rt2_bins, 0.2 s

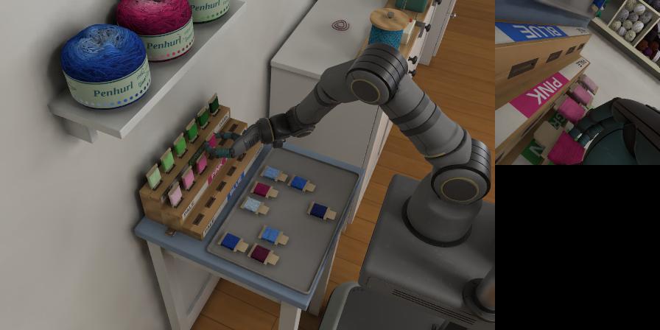R 600 21 115, 98 1 -18, -1 100 0, 31, tips 13 17 105, 18 60 105, 3 61 105. Base. Camera 184 726 922, 28 -61 -74, -91 -42 0

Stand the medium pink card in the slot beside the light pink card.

0 128 128 124 128 124 127 207 128 127 127 128 128 128 128 128 128 128 128 128
